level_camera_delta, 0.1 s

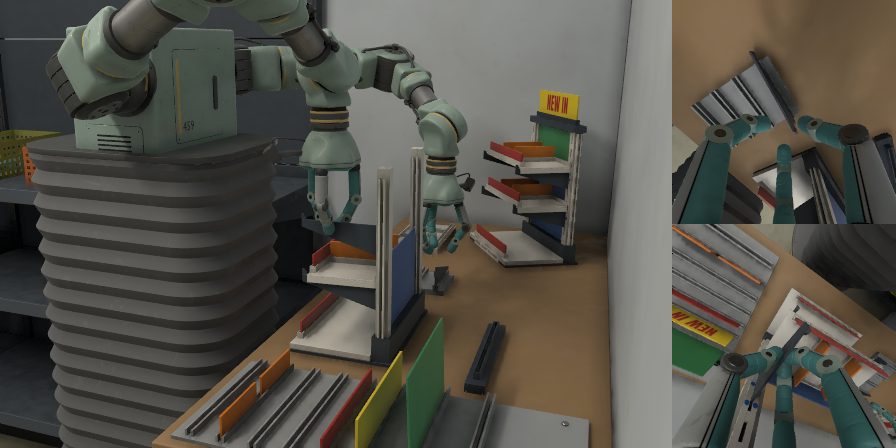R -7 278 1055, 2 100 -2, 33 1 94, 0, tips 0 -10 146, 5 4 145, -6 3 146. L 208 400 1352, 0 100 -1, 94 0 -35, 36, tips 0 26 146, 22 -13 147, -22 -13 147. Base. Camera 1260, 0 25 97, 100 0 0

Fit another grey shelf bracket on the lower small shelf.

R499503501499500499524t502525483i476485480m520479481 L500500500500500500501i500500500m500500500 B500500500
